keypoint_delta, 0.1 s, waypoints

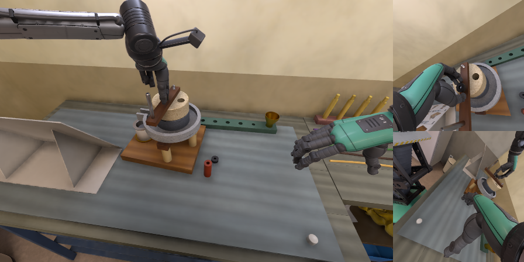R 290 322 222, 0 100 0, -99 0 13, 96, tips 15 -27 114, 21 120 115, 4 120 116, -13 121 113, -28 117 92. L -98 271 441, 0 100 0, 14 0 -99, 30, tips 15 -24 125, 24 -70 126, 7 -69 125, -10 -41 65, -21 -39 58. Base. Head 8 38. Camera 539, -1 68 73, 100 1 0

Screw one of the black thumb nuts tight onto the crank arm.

R500500500500500500500500501t501500500i500500500m500500500r500500500l500501500 L501501501529499516469499484t500501500i500500500m500500500r500500500l500500500 B501500500 E499500
